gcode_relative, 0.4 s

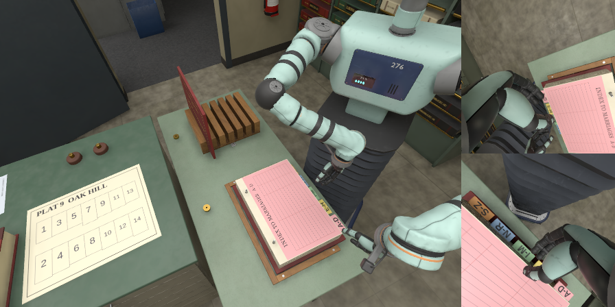R 328 -18 947, 61 -36 -71, -61 36 -71, 22, tips 13 22 104, 18 57 105, 3 57 105. L 545 127 1109, -20 -76 -62, 18 -65 74, 30, tips 12 -18 104, 17 -60 105, 3 -60 105. Base. Camera 860 62 1736, -45 -43 -78, -60 80 -9

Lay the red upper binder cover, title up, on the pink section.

T1 G91 G1 X12.1 Y-46.9 Z23.6 A1.3 B2.4 C0.1 S22.2
